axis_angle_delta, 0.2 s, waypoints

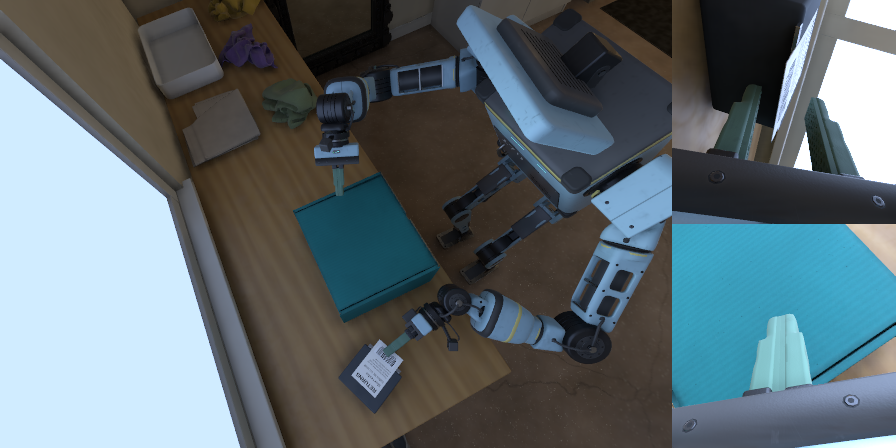R 622 -143 1007, 31 63 -71, 90 -44 1, 0. L 694 258 859, 96 15 -23, 23 3 97, 36. Base. Camera 761 272 1755, -11 -40 -91, -89 44 -9

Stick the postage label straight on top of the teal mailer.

right position: 0.0 0.0 0.0
left position: -0.1 0.1 0.0; gripper: 0.0
